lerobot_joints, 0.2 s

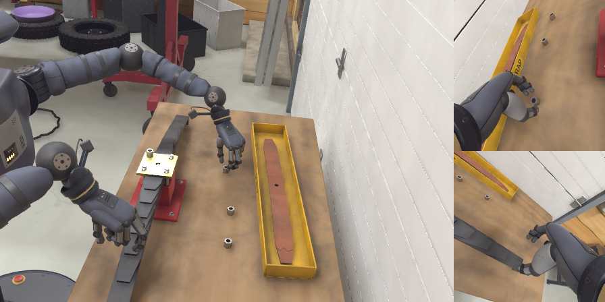R joints 96 70 -73 121 -105 85 -129, 492 -287 200, 0 0 -100, 100 0 0, 61, tips 15 9 125, 24 85 126, 6 85 126, -10 40 66, -22 39 60. L joints 101 44 -120 63 134 -44 -45, 674 299 36, 0 1 -100, -70 72 1, 32, tips 16 -23 124, 24 -71 126, 6 -71 125, -10 -40 66, -21 -39 59. Torso joints 594. Base. Camera 731 -982 892, -4 85 -53, 99 10 8
{"right_j1.pos": 96.1, "right_j2.pos": 69.8, "right_j3.pos": -73.0, "right_j4.pos": 121.3, "right_j5.pos": -105.2, "right_j6.pos": 85.1, "right_j7.pos": -129.4, "right_grip.pos": 64, "right_thumb_x.pos": 15.1, "right_thumb_y.pos": 8.6, "right_thumb_z.pos": 124.5, "right_index_x.pos": 23.9, "right_index_y.pos": 85.0, "right_index_z.pos": 125.6, "right_middle_x.pos": 6.3, "right_middle_y.pos": 84.9, "right_middle_z.pos": 125.6, "right_ring_x.pos": -10.1, "right_ring_y.pos": 40.3, "right_ring_z.pos": 65.7, "right_little_x.pos": -21.7, "right_little_y.pos": 38.8, "right_little_z.pos": 59.7, "left_j1.pos": 101.0, "left_j2.pos": 43.7, "left_j3.pos": -120.4, "left_j4.pos": 63.1, "left_j5.pos": 134.0, "left_j6.pos": -44.3, "left_j7.pos": -45.4, "left_grip.pos": 34, "left_thumb_x.pos": 15.6, "left_thumb_y.pos": -23.4, "left_thumb_z.pos": 124.3, "left_index_x.pos": 23.8, "left_index_y.pos": -70.7, "left_index_z.pos": 125.9, "left_middle_x.pos": 6.2, "left_middle_y.pos": -70.8, "left_middle_z.pos": 125.3, "left_ring_x.pos": -9.7, "left_ring_y.pos": -40.0, "left_ring_z.pos": 66.2, "left_little_x.pos": -21.4, "left_little_y.pos": -39.3, "left_little_z.pos": 59.5, "t1.pos": 594.2, "forward.pos": 0.0, "left.pos": 0.0, "turn_left.pos": 0.0}

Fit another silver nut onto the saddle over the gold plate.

{"right_j1.pos": 96.1, "right_j2.pos": 69.8, "right_j3.pos": -73.0, "right_j4.pos": 121.4, "right_j5.pos": -105.2, "right_j6.pos": 85.1, "right_j7.pos": -129.4, "right_grip.pos": 64, "right_thumb_x.pos": 15.2, "right_thumb_y.pos": 8.8, "right_thumb_z.pos": 124.5, "right_index_x.pos": 23.7, "right_index_y.pos": 84.5, "right_index_z.pos": 125.6, "right_middle_x.pos": 6.3, "right_middle_y.pos": 84.7, "right_middle_z.pos": 125.6, "right_ring_x.pos": -10.2, "right_ring_y.pos": 40.3, "right_ring_z.pos": 65.7, "right_little_x.pos": -21.0, "right_little_y.pos": 38.9, "right_little_z.pos": 59.1, "left_j1.pos": 99.0, "left_j2.pos": 43.6, "left_j3.pos": -119.5, "left_j4.pos": 62.4, "left_j5.pos": 134.0, "left_j6.pos": -43.6, "left_j7.pos": -46.8, "left_grip.pos": 34, "left_thumb_x.pos": 16.1, "left_thumb_y.pos": -23.6, "left_thumb_z.pos": 124.8, "left_index_x.pos": 23.8, "left_index_y.pos": -70.6, "left_index_z.pos": 125.9, "left_middle_x.pos": 6.3, "left_middle_y.pos": -71.4, "left_middle_z.pos": 125.3, "left_ring_x.pos": -9.7, "left_ring_y.pos": -40.0, "left_ring_z.pos": 66.3, "left_little_x.pos": -21.3, "left_little_y.pos": -39.5, "left_little_z.pos": 59.5, "t1.pos": 594.2, "forward.pos": 0.0, "left.pos": 0.0, "turn_left.pos": 0.0}
